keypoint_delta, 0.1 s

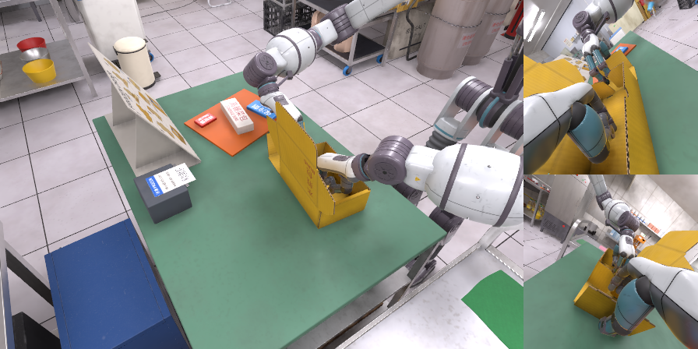R 85 691 781, 14 95 -29, 41 -32 -85, 64, tips 22 16 154, 30 99 155, 6 102 154. L 159 709 607, -22 98 -4, 70 13 -70, 0, tips 30 -54 100, 26 -57 152, 8 -55 93. Base. Camera 731, -1 72 69, 100 1 0

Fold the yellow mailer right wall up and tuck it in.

R500502497492506515509491482t499488499i500511499m500508500 L502522498505500498505500498t500499500i500499501m500500500
